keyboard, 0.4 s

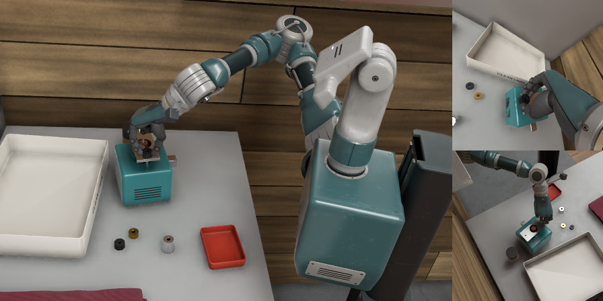R -112 764 1010, 1 100 -2, -97 1 23, 16, tips 13 28 124, 25 59 125, 6 60 125, -10 43 56, -22 42 51. Base. Camera 953, 6 59 80, 99 -11 0

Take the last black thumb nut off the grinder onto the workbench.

> d5 f53 s46 e14 x15
